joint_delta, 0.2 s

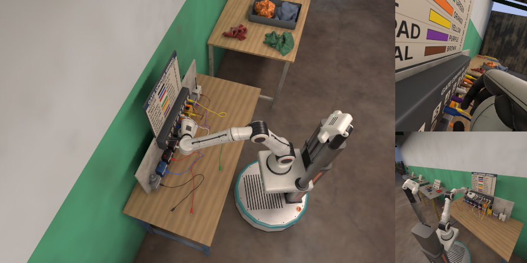R joints 0 29 82 -90 95 106, 708 -225 243, 28 -41 -87, -35 -88 31, 14, tips 25 42 155, 24 92 156, 9 62 105, -14 57 94, -31 56 83. Torso joints 466. Base. Camera 560 721 1819, 2 -50 -87, -100 5 -5

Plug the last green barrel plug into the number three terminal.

R500497504500499501501t500500500i500500500m500500500l501500501 B500500500
